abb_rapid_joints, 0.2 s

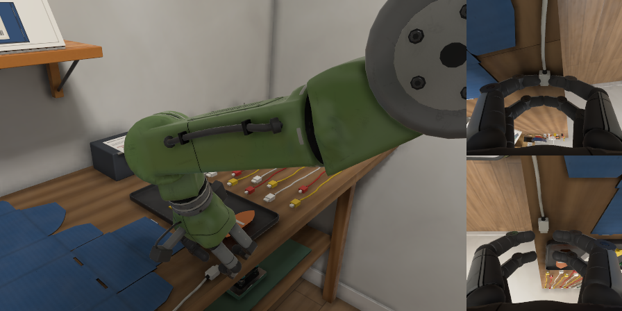R joints -6 -33 73 31 1 -88 37, 399 -268 23, 1 -41 -91, 100 4 0, 24, tips 18 -20 131, 18 20 131, -18 20 131, -18 -20 131. L joints -10 -33 64 39 -2 -83 28, 405 246 7, 10 40 -91, -97 24 0, 10, tips 18 13 130, 18 -13 130, -18 -6 130, -18 6 130. Torso joints 832. Base. Camera 78 71 416, 61 -68 -41, -74 -67 1
T_ROB_R: MoveAbsJ [-5.8,-33.3,72.5,30.9,0.5,-87.6,37.2], vmax, fine, tool0;
T_ROB_R: g_MoveTo 24.5;
T_ROB_R: Set_thumb [18.4,-20.3,131.0];
T_ROB_R: Set_index [18.4,20.1,130.7];
T_ROB_R: Set_middle [-18.4,20.0,130.8];
T_ROB_R: Set_ring [-18.4,-20.1,130.8];
T_ROB_L: MoveAbsJ [-9.7,-33.0,64.3,39.2,-1.8,-83.1,28.4], vmax, fine, tool0;
T_ROB_L: g_MoveTo 9.7;
T_ROB_L: Set_thumb [18.4,12.7,130.1];
T_ROB_L: Set_index [18.4,-13.0,130.2];
T_ROB_L: Set_middle [-18.4,-5.8,129.9];
T_ROB_L: Set_ring [-18.4,5.8,129.8];
Set_torso [832.5];
Set_base [0.0,0.0,0.0];

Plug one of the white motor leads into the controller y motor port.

T_ROB_R: MoveAbsJ [-5.9,-31.5,70.2,29.9,-0.4,-85.7,37.3], vmax, fine, tool0;
T_ROB_R: g_MoveTo 24.6;
T_ROB_R: Set_thumb [18.4,-20.4,131.0];
T_ROB_R: Set_index [18.4,20.3,130.9];
T_ROB_R: Set_middle [-18.4,20.3,130.9];
T_ROB_R: Set_ring [-18.4,-20.3,130.9];
T_ROB_L: g_MoveTo 0.0;
T_ROB_L: Set_thumb [18.4,5.7,126.1];
T_ROB_L: Set_index [18.4,-2.0,124.8];
T_ROB_L: Set_middle [-18.4,4.1,124.2];
T_ROB_L: Set_ring [-18.4,-4.1,124.1];
Set_base [0.0,-0.2,0.0];
